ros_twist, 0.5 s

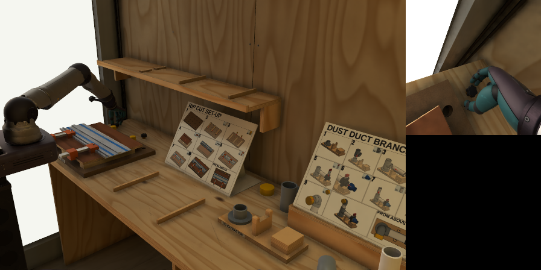R 682 428 22, 0 0 -100, 85 52 0, 47, tips 15 16 124, 24 78 125, 6 78 125, -10 40 66, -22 39 60. Base. Camera -380 -1495 811, 62 69 -37, 74 -67 -1

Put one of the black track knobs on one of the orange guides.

twist: {linear: {x: 0.000, y: 0.000, z: 0.000}, angular: {x: 0.00, y: 0.00, z: 0.00}}
gripper: {position: 0.032}
thumb: {thumb_x: 0.000, thumb_y: 0.016, thumb_z: 0.000}
index: {index_x: 0.001, index_y: -0.018, index_z: 0.000}
middle: {middle_x: 0.000, middle_y: -0.018, middle_z: 0.000}
ring: {ring_x: 0.000, ring_y: 0.000, ring_z: 0.000}
little: {little_x: 0.000, little_y: 0.000, little_z: 0.000}
cmd_vel: {linear: {x: 0.000, y: 0.000}, angular: {z: 0.000}}
